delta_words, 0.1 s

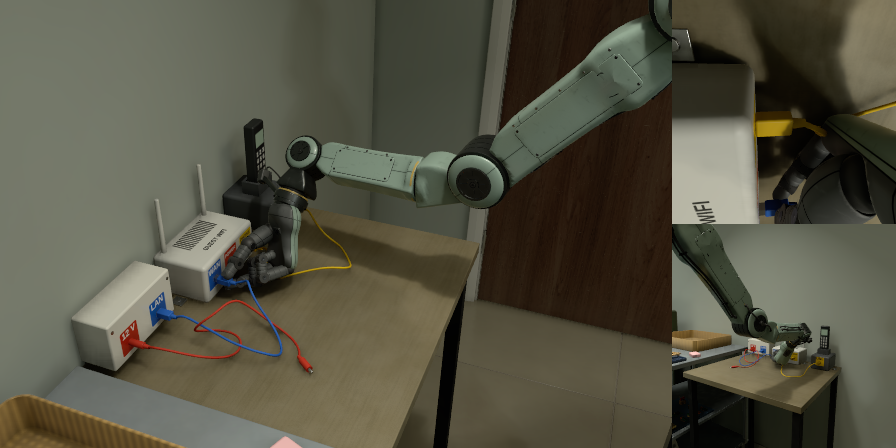R -190 786 1070, -76 18 -62, 37 91 -19, 0, tips 11 47 148, 22 69 152, 8 54 75, -13 51 67. Base. Camera 1608, 0 53 85, 100 0 0

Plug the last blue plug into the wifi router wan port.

R left 4 up 2 tipaway 0t510525490i505470487m499500501r500499500 B500500500
